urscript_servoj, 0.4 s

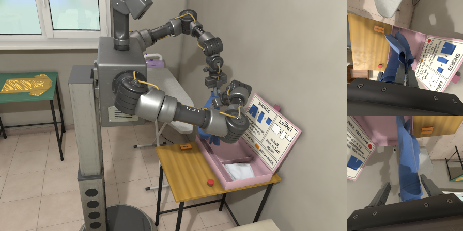R joints 75 17 -71 89 -58 -2 54, 568 65 394, 10 73 -68, -97 -8 -23, 80. L joints 113 14 -113 100 -69 3 90, 575 121 423, 27 2 -96, 96 8 27, 6. Torso joints 945. Base. Camera 4 -1035 1049, 23 82 -53, 97 -22 9
servoj([1.3019, 0.3017, -1.2466, 1.5608, -1.0036, -0.0416, 0.9344]) # right
rq_move(71) # right
servoj([1.9698, 0.2496, -1.9727, 1.7501, -1.2060, 0.0561, 1.5681]) # left
rq_move(242) # left
set_torso([0.945])
set_base([0.000, 0.000, 0.0000])

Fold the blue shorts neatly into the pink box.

servoj([1.3421, 0.2840, -1.2639, 1.5029, -1.0360, -0.0395, 0.9208]) # right
rq_move(101) # right
servoj([1.9705, 0.2500, -1.9719, 1.7504, -1.2063, 0.0578, 1.5684]) # left
rq_move(246) # left
set_base([0.000, 0.000, 0.0002])
